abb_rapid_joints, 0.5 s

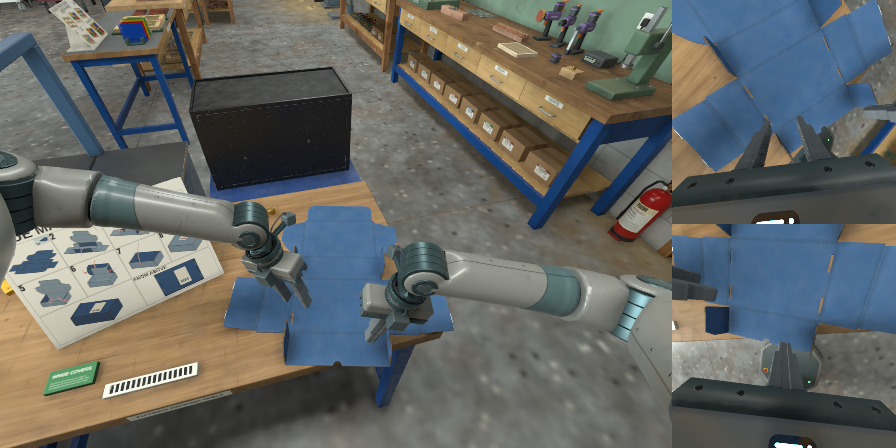R joints 52 37 -79 124 60 -81 83, 435 -77 105, 0 25 -97, -1 -97 -25, 0. L joints 84 34 -115 110 79 -52 54, 524 95 109, -1 -25 -97, -40 -89 23, 47. Torso joints 892. Base. Head 0 46. Camera 137 0 768, 69 0 -72, 0 -100 0
T_ROB_R: MoveAbsJ [52.1,37.0,-78.9,124.3,59.5,-81.4,83.1], vmax, fine, tool0;
T_ROB_R: g_MoveTo 0.0;
T_ROB_L: MoveAbsJ [84.4,33.8,-114.7,109.8,78.7,-51.6,54.4], vmax, fine, tool0;
T_ROB_L: g_MoveTo 47.4;
Set_torso [891.8];
Set_base [0.0,0.0,0.0];
Set_head [0.1,45.8];

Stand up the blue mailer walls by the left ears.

T_ROB_R: MoveAbsJ [54.6,19.1,-83.4,121.6,57.1,-95.8,97.5], vmax, fine, tool0;
T_ROB_L: MoveAbsJ [87.6,25.0,-114.8,89.2,90.6,-60.2,0.6], vmax, fine, tool0;
T_ROB_L: g_MoveTo 88.5;
Set_base [0.0,-0.1,0.0];
